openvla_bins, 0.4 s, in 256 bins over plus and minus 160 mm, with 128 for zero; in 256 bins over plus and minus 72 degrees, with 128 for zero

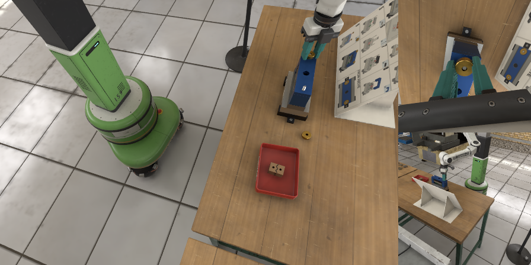R 366 -259 771, 8 49 87, 99 -12 -3, 28. Base. Camera 1561, -8 -48 -87

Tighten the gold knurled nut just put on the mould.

128 128 128 136 172 207 0 128 128 128
